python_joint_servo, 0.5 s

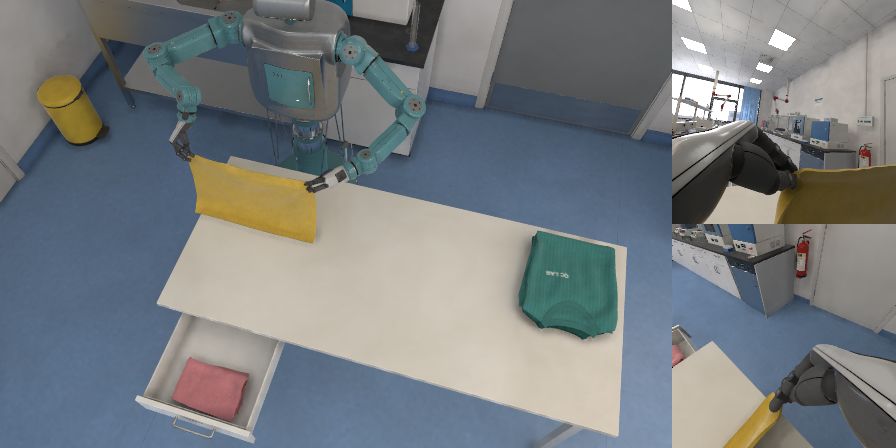R joints 87 51 -77 108 58 -85 143, 567 -228 1080, 41 53 -75, 33 -85 -42, 0, tips 1 59 118, 19 31 117, 11 59 128. L joints 37 59 -39 96 141 -19 -29, 560 225 1074, 25 -85 -46, -88 0 -48, 0, tips 13 -39 125, 22 -50 125, 3 -50 126. Torso joints 348. Base. Camera 1607 699 2678, -49 -18 -85, -30 95 -3
right.servo_j([1.521, 0.893, -1.337, 1.893, 1.014, -1.476, 2.491])
right.gripper.move(0.000)
right.move_thumb(0.001, 0.059, 0.118)
right.move_index(0.019, 0.031, 0.117)
right.move_middle(0.011, 0.059, 0.128)
left.servo_j([0.651, 1.038, -0.683, 1.684, 2.459, -0.330, -0.500])
left.gripper.move(0.000)
left.move_thumb(0.013, -0.039, 0.125)
left.move_index(0.022, -0.050, 0.125)
left.move_middle(0.003, -0.050, 0.126)
torso.move(0.348)
base.move(0.000, 0.000, 0.000)

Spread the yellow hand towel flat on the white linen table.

right.servo_j([1.423, 1.000, -1.358, 2.093, 0.903, -1.422, 2.611])
right.move_thumb(0.018, 0.081, 0.107)
right.move_index(0.018, 0.028, 0.114)
right.move_middle(0.005, 0.039, 0.118)
left.servo_j([0.317, 0.946, -0.380, 1.747, 2.429, -0.406, -0.639])
left.move_thumb(0.020, -0.078, 0.106)
left.move_index(0.018, -0.025, 0.113)
left.move_middle(0.005, -0.037, 0.118)
